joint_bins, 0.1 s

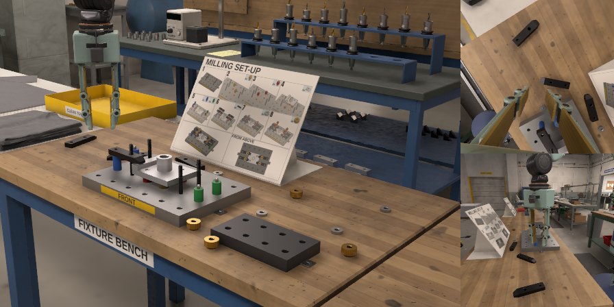R joints -21 48 83 0 50 -31, 868 318 975, -1 -1 -100, 79 -61 0, 48. Torso joints 159. Camera -124 -1056 1436, 70 63 -32, 67 -74 1

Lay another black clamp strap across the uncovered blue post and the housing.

124 132 119 128 133 146 70 128
